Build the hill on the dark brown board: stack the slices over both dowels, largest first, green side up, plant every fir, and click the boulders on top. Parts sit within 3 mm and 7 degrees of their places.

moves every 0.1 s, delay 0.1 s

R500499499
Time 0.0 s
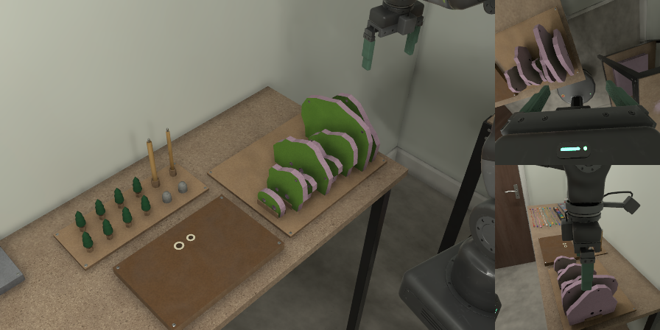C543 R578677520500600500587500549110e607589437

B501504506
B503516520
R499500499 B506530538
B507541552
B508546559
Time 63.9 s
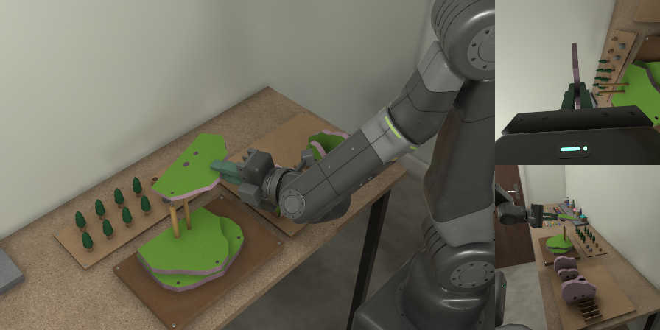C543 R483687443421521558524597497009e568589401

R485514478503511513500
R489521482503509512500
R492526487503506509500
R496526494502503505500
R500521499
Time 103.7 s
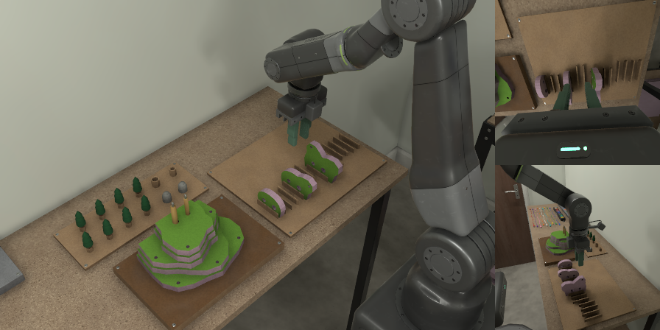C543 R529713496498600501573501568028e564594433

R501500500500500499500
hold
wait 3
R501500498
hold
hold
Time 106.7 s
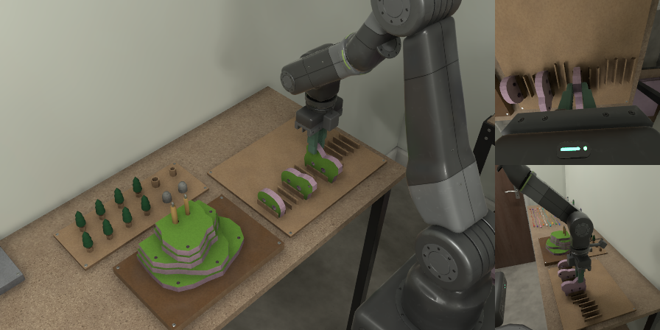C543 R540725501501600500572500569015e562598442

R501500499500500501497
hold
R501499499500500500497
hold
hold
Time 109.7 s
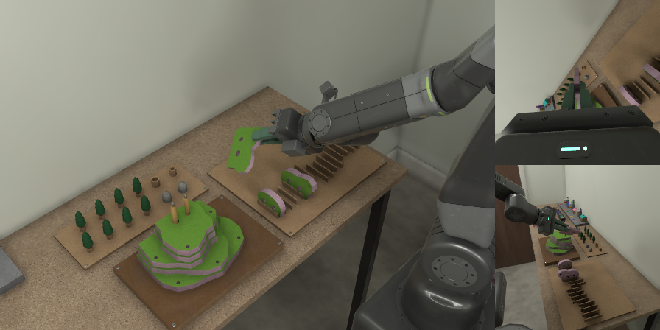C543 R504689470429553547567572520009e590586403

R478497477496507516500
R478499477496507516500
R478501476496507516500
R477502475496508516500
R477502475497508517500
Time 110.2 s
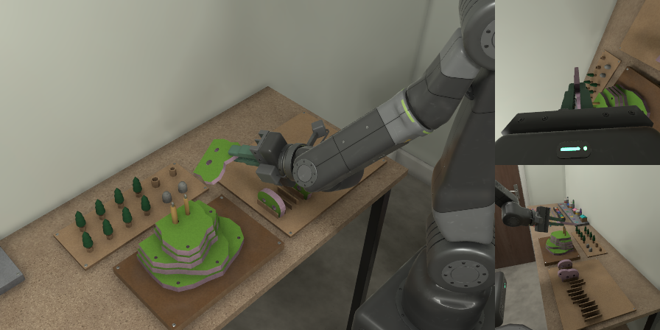C543 R491689456423532555541591505009e578587405

R477503476498509517500
R478504477499509516500
R479505477500509516500
R482508479501508515500
R486516483502507513500
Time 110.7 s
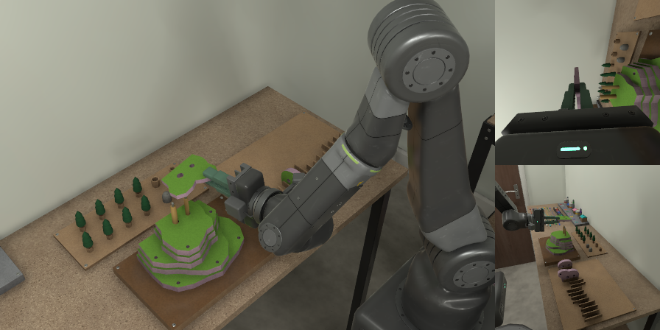C543 R479691443427510568513599498009e551594399

R490523487502506511500
R495524493
R499520499
R502511501
hold
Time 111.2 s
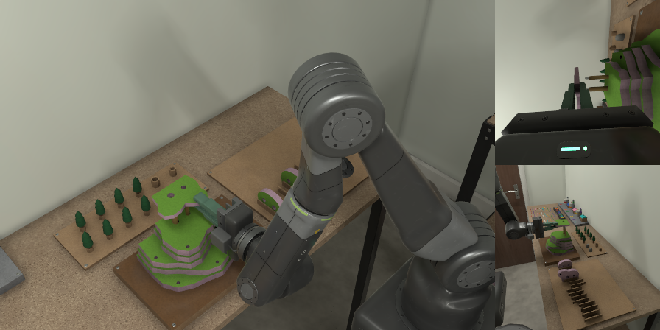C543 R475702439431500573500600500009e527608390

hold
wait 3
R501500502
hold
hold
hold
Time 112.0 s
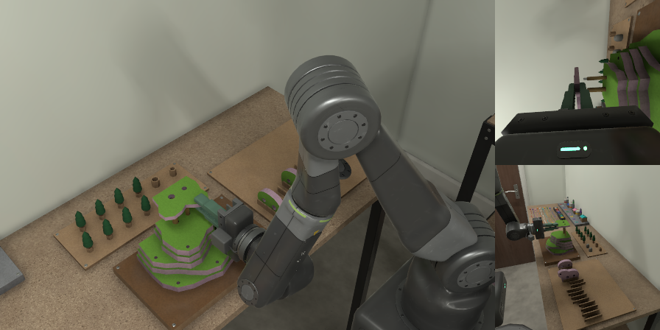C543 R475703439431500572501600500009e526609390

R501501500500501501500
R501503500
R501506500
R501508501
R501511500499500499500
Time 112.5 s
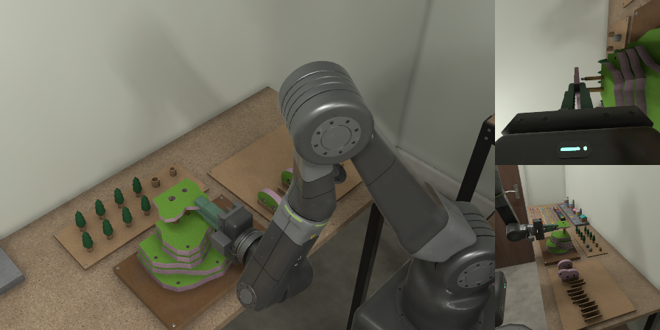C543 R475705439432500573500600500009e524611389

R502513500498500498500
R502514499497500498500
R502514499497500497500
R502508499498500498500
hold
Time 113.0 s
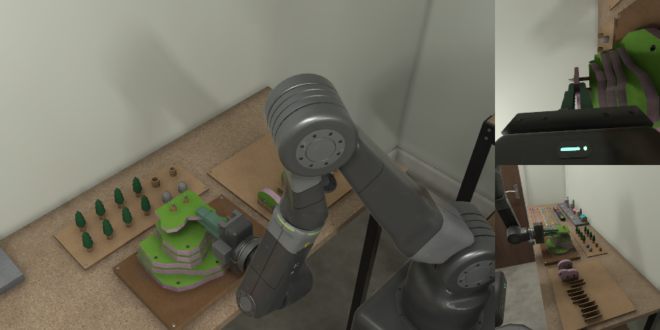C543 R476712439432505573504600496009e520615388

hold
R501500500499500500511
hold
R501499500500500500500
hold
hold
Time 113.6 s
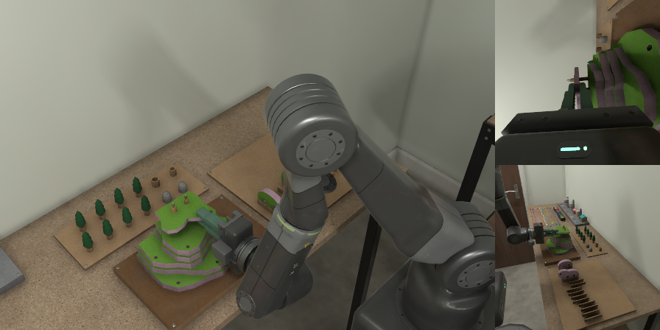C543 R476712438432506573504600496015e520615388

hold
R502499500
R503500499
R505501497
R507501494
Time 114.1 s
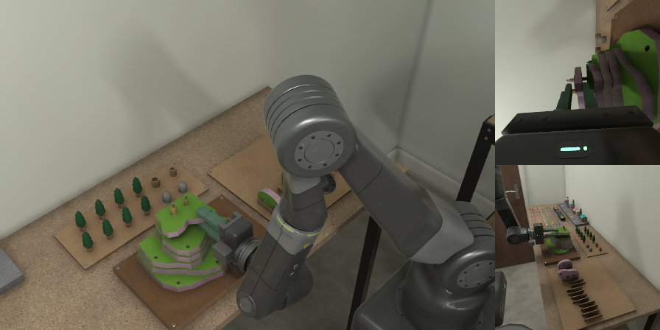C543 R476713438432506573504600496021e519615388

R510502491
R511502489
R511501490
R507500494
hold
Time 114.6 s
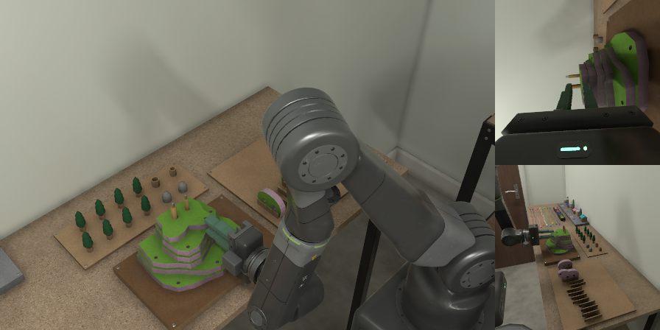C543 R481713433432506573504600496020e519616383

hold
R501499501
R501497500
R501484500
R501470501500500500508
R503458504499499498500
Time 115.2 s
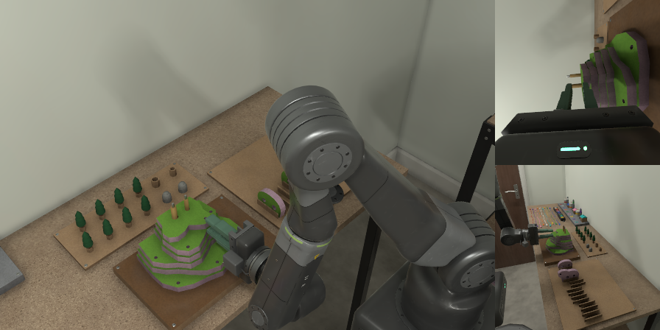C543 R481711433432506573504600496020e522613383

R504455506498496496500
R506464511498492492500
R508477516498489488500
R509488519499488487500
R511495519499488487500
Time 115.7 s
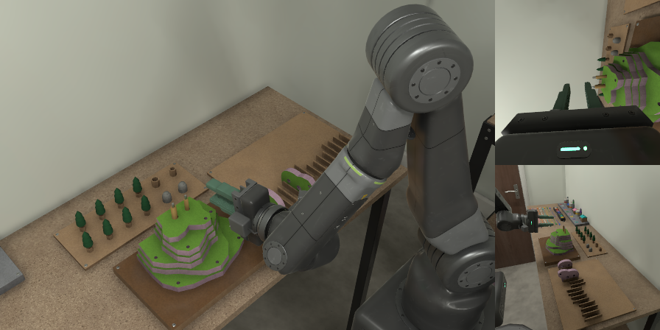C543 R483692437426516565516599494028e554593396

R511499519500488486500
R511500520501489486500
R511502520502489485500
R511503519503490485500
R511505518503490485500
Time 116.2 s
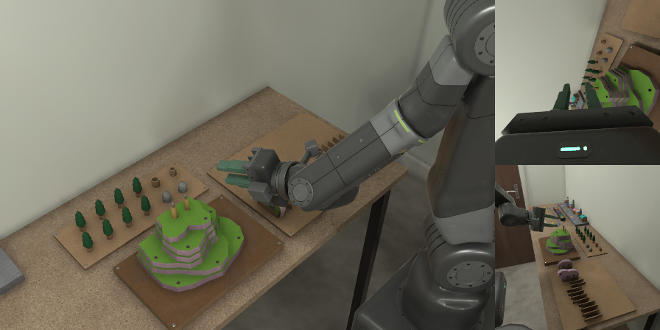C543 R488691448420536549541591501028e576587404

R511506518503490485500
R511507518503490485500
R511508517503491485500
R510508516502491485500
R510509515502490485500
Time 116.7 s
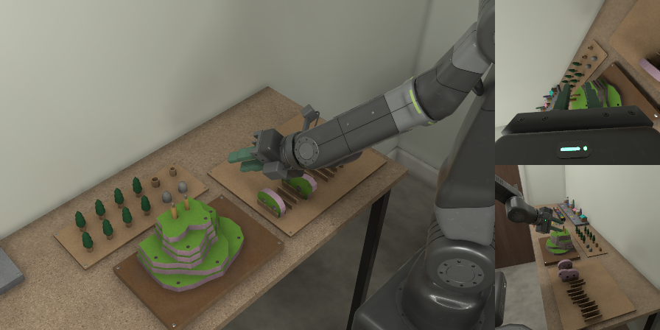C543 R494695457425555537563576516028e584586405

R510510515502490485500
R511510515502491485500
R511511515501491484500
R510511514501490484500
R510511514500490485500
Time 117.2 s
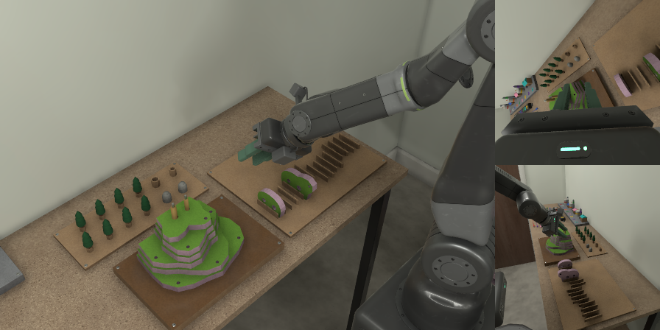C543 R500700465438574526578555531028e582587407

R510511513500490485500
R510512512500490485500
R510512512499490485500
R511511512499491485500
R511511511499491485500
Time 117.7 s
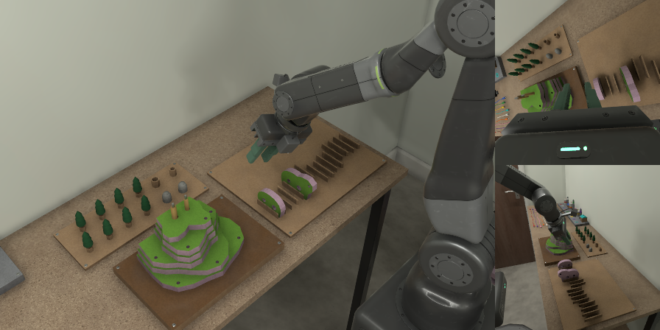C543 R504705471455588516583534545028e574588414

R510511510498490484500
R509512511497490484500
R510512511497490485500
R510511510497491486500
R509509508498492488500
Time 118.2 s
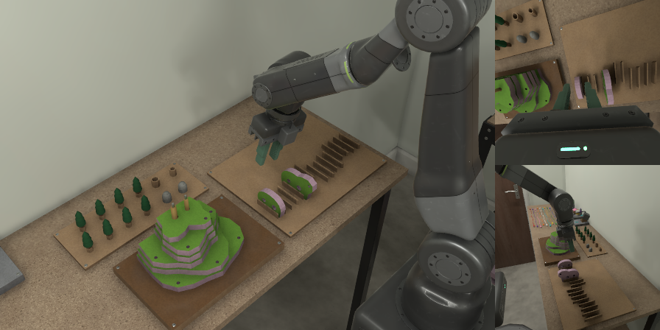C543 R510712478482598505579511560028e564592422

R507508507498494490500
R506506505498496492500
R504504503499497494500
hold
hold
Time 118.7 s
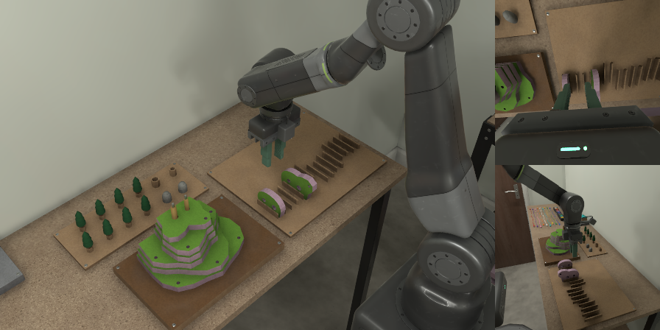C543 R514716481499600500573500568028e557595428

hold
hold
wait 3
R512504500
R524509502
R531513504
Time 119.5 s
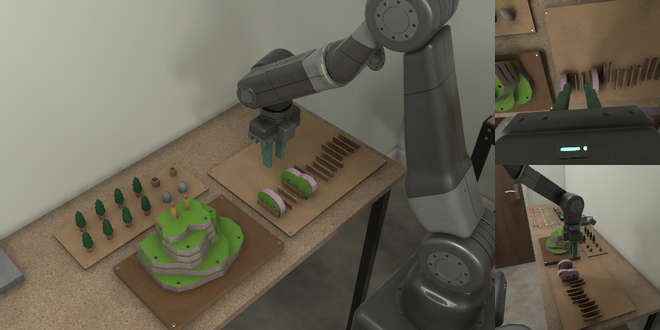C543 R515717482500600500573500569028e557595428

R530515505
R521520503
R511523501
R504522500
R501517499
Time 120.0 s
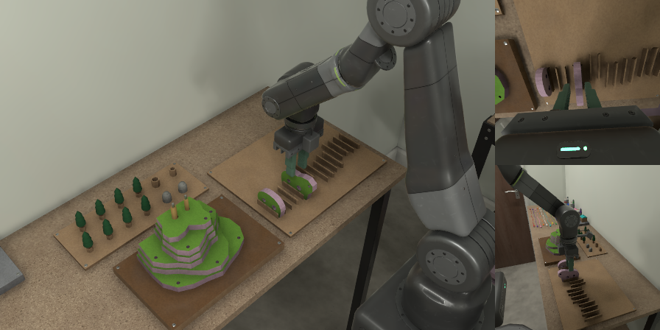C543 R527727483500600500573500568028e558596433

R501509499
hold
hold
R500499499500500500496
hold
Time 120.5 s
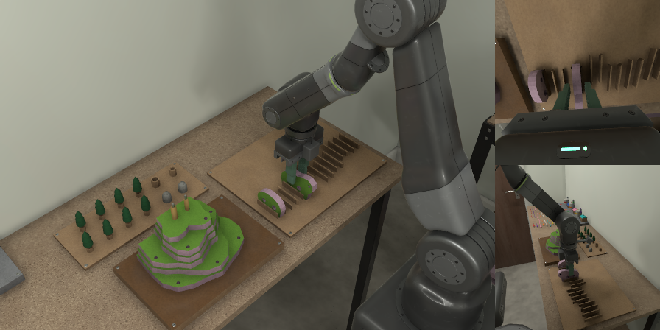C543 R528732483500600500573500568028e555598436

hold
R501499500500500500496
hold
R501499499500500500496
hold
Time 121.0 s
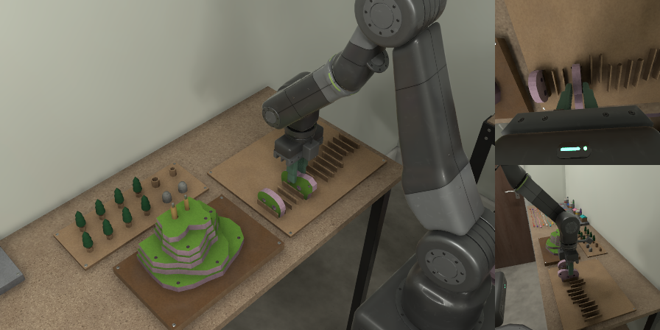C543 R528731483500600500573500569020e555598436

R500500499500500500496
hold
R501500500500500500497
R501500500500500500497
R501499499500500500497
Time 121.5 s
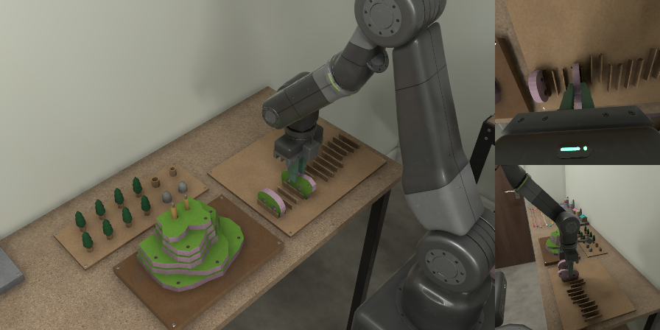C543 R528731483500600500573500568012e555598436

hold
R501500499500500500497
R500500500
hold
hold
hold
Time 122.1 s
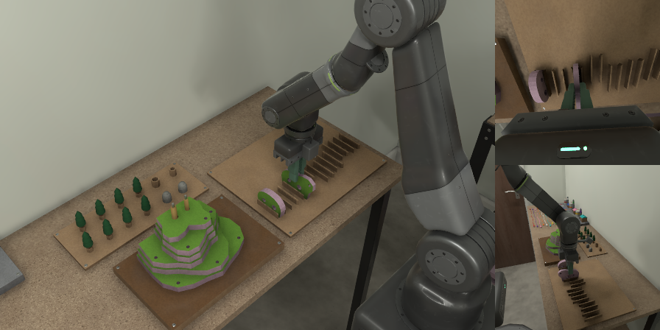C543 R528731483500600500573500568009e555598436

R501484499
R501467499500500501500
R499456498501501503500
R495456496502503505500
R490465493504505510500
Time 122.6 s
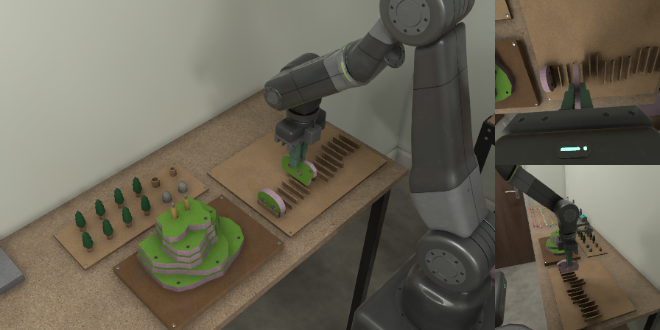C543 R527717483497600501574501568009e562594429

R486478491505508514500
R484486490505509515500
R484488490505509515500
R484488489504509516500
R484489489504510517500
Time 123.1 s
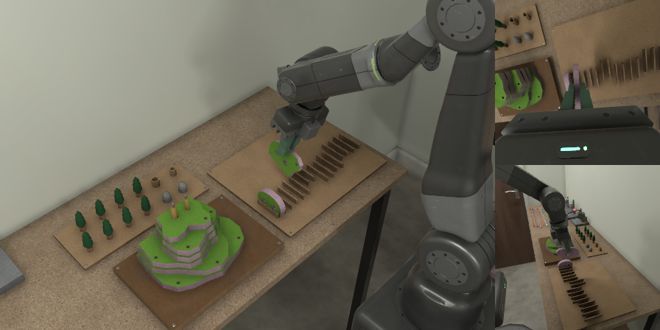C543 R519707478474596512581515557009e574589417

R483489488503510516500
R483489488502509516500
R483489488502509517500
R483489488501509517500
R483490487500509516500
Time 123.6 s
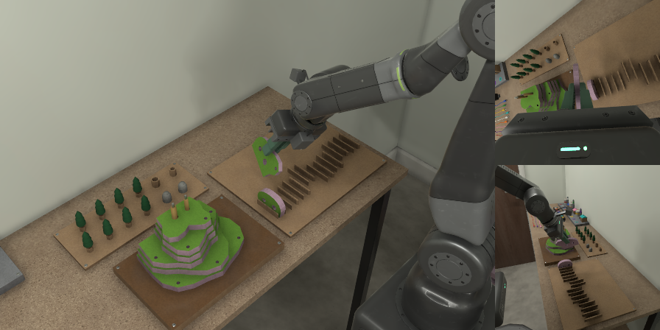C543 R510701472449583524582538543009e582587409

R483490487500510516500
R482490486500510516500
R481490486499509517500
R481491485498509517500
R481491485498509517500
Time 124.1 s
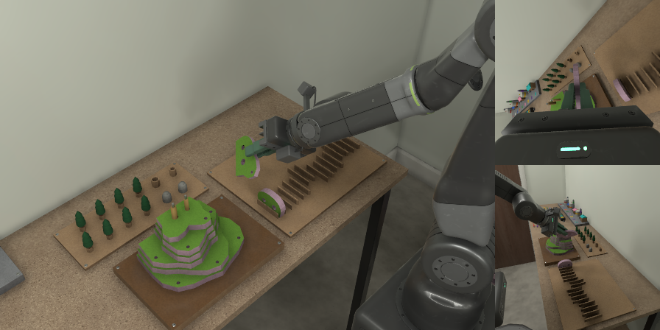C543 R500696465432565534573562529009e584586406

R481492484497509516500
R480492483497509516500
R480493483497509516500
R480494483497509516500
R480495483497509516500
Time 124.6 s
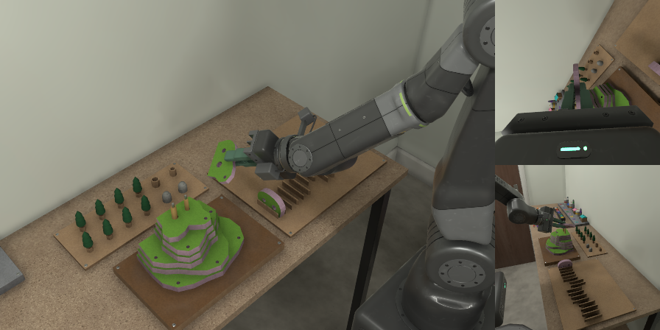C543 R489692457422544545555582514009e579587406

R479497483497509516500
R480498483497509516500
R480498483498510516500
R480499483499510516500
R481500484499510516500
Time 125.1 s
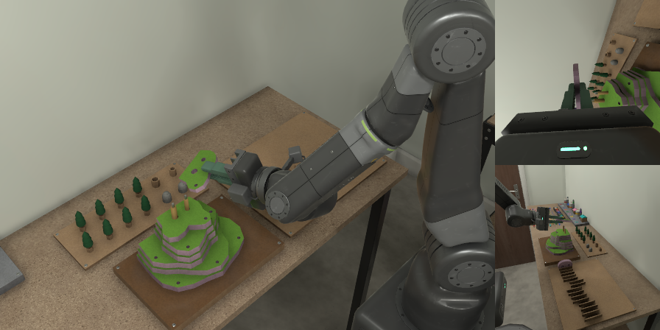C543 R478691448422523557530595502009e562590403

R482502485500510516500
R484504486501510515500
R487513488501509513500
R491521491501507511500
R495524495501504506500
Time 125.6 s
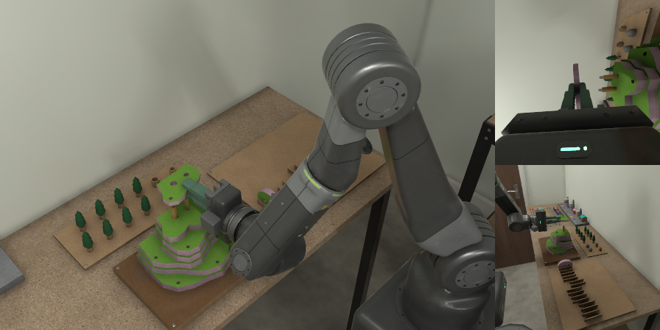C543 R469695440430503571504600499009e538601395

R499520499
R502511501500500501500
hold
hold
hold
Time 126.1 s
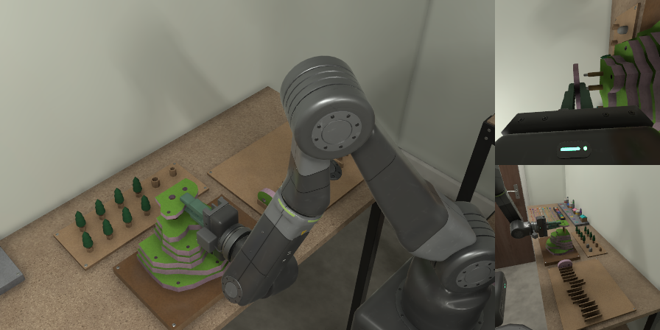C543 R469702439431500572500600500009e525610391

hold
hold
R501499502
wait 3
R501503500
R501506500
R500508500
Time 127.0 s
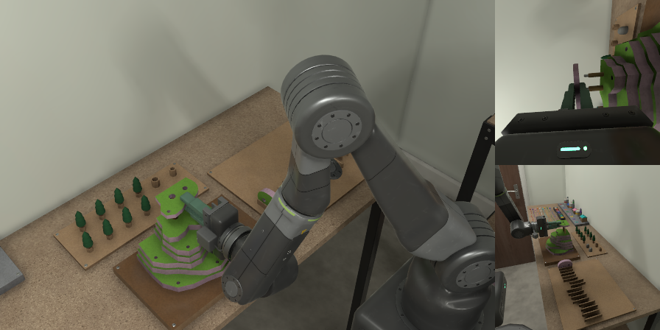C543 R469703440431500572500600500009e524610391

R501508500
R501507501499500499500
R502507501498500498500
R502506500497500497500
R502504499497500497500
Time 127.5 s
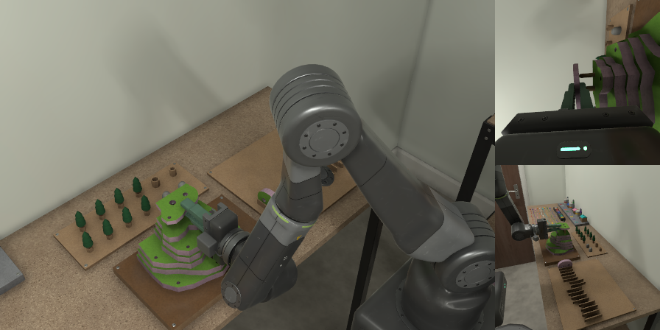C543 R468707440431502572501600499009e521613391

R502502500498500498500
hold
hold
R501499500
R501499500499500500511
hold
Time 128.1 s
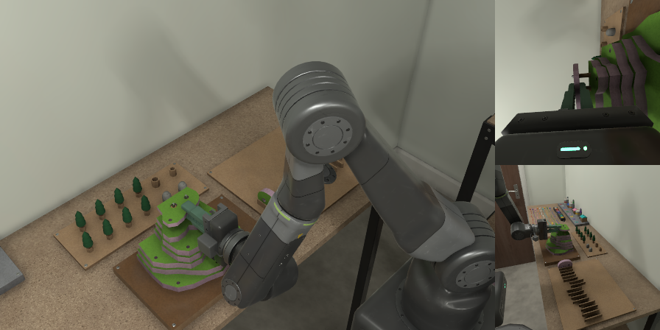C543 R469708440431506572504600496009e522612391

R501499500500500500500
hold
hold
hold
hold
hold
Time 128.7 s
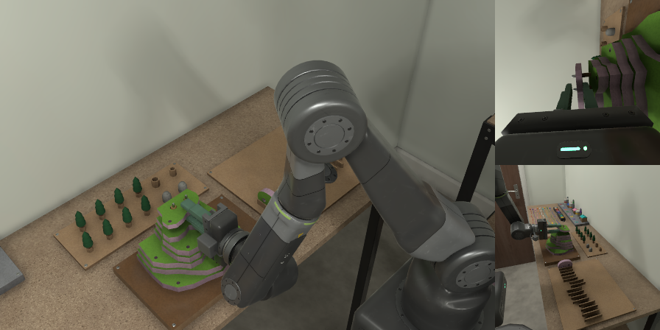C543 R469708440431506572505600495020e523612391

hold
R503500499
R504501498
R507502495
R510503492
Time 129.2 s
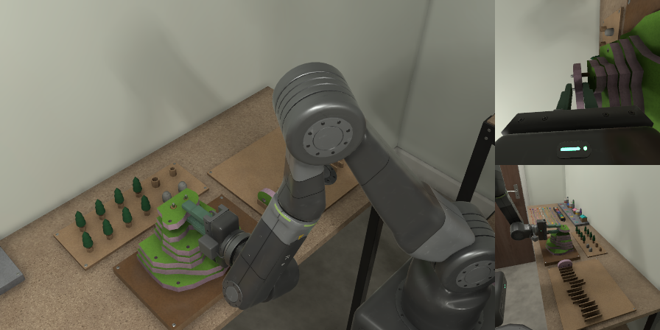C543 R469709439431506572504600495020e522612391

R511502490
R511500489
hold
R503500498
hold
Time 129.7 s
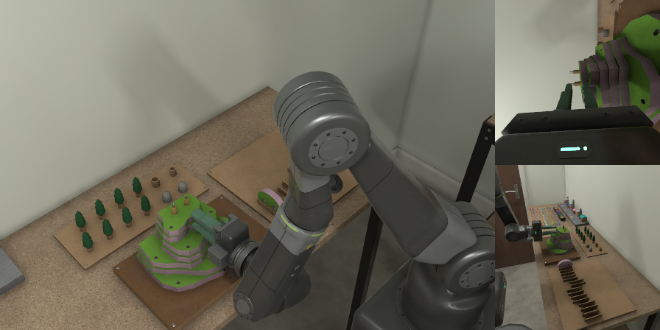C543 R474710434431506572504600495020e522612386

hold
R501483501
R501467501500499499508
R504458504499496496500
R504460507498492493500
R505472511497489490500
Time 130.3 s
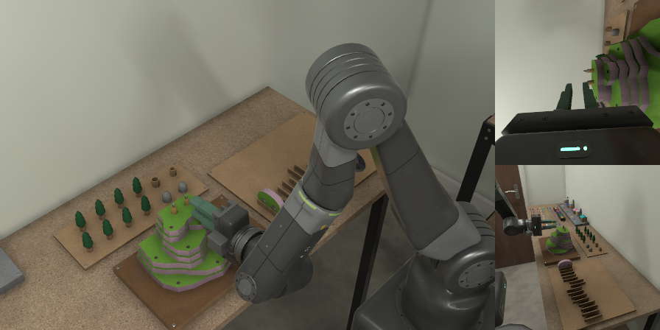C543 R474699435430509570507600495020e536602391

R506486512497487488500
R506495513498487487500
R507498513499487487500
R508500513500487487500
R508501513501487486500
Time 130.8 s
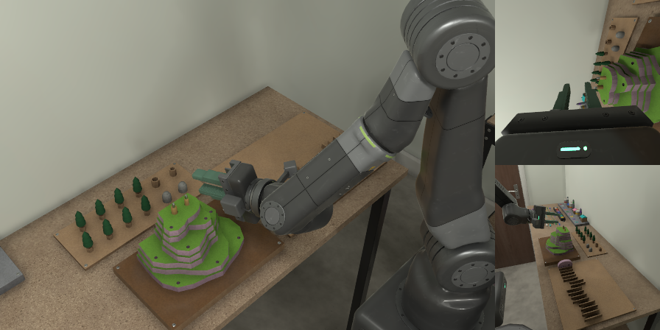C543 R477691441419528552530595495028e563590401

R508503513502487486500
R508505513502488486500
R508506513502489485500
R507506512503489485500
R508508512503488485500
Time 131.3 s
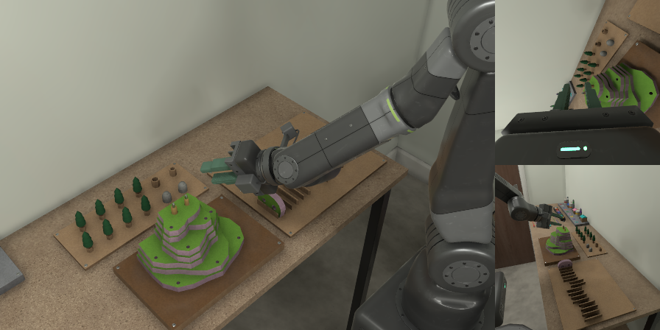C543 R481693448419548535553584508028e576587405

R508509511502488485500
R508509511502489485500
R508510511503490485500
R508511511503490485500
R508511511502490485500
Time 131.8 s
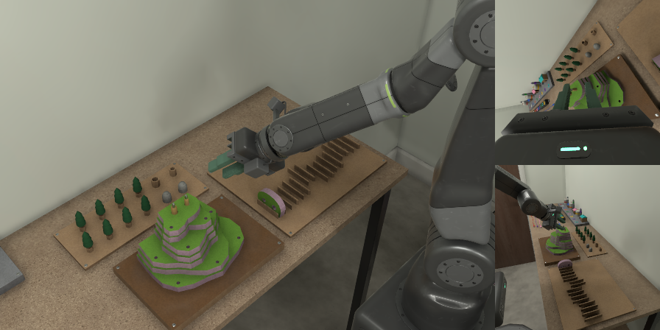C543 R485697454430568521571566525028e577587407

R509511511501489485500
R509512510501489484500
R508512510501490484500
R508512509501490484500
R509511509501490485500
